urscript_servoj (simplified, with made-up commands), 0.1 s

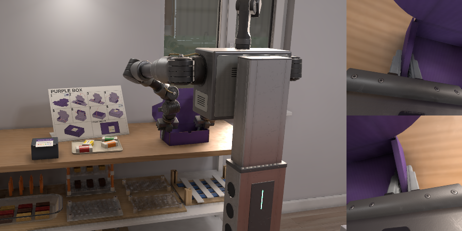R joints 83 9 -116 90 -59 -33 -10, 575 -82 24, 45 -1 -90, 0 -100 1, 13. L joints 85 17 -120 96 -53 -34 -14, 572 140 24, 45 0 -89, 0 -100 0, 14. Torso joints 762. Base. Camera -1328 831 647, 90 -35 -24, -36 -93 3
right: servoj([1.4412, 0.1493, -2.0199, 1.5664, -1.0296, -0.5810, -0.1767])
right: rq_move(226)
left: servoj([1.4837, 0.2931, -2.1004, 1.6832, -0.9173, -0.5933, -0.2386])
left: rq_move(223)
set_torso([0.762])
set_base([0.000, 0.000, 0.0000])

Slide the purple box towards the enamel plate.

right: servoj([1.4302, 0.0362, -2.0169, 1.3704, -0.9684, -0.5056, -0.3124])
right: rq_move(233)
left: servoj([1.4947, 0.3774, -2.1363, 1.6549, -0.8419, -0.5733, -0.3058])
left: rq_move(230)
set_torso([0.760])
set_base([0.000, 0.000, 0.0005])
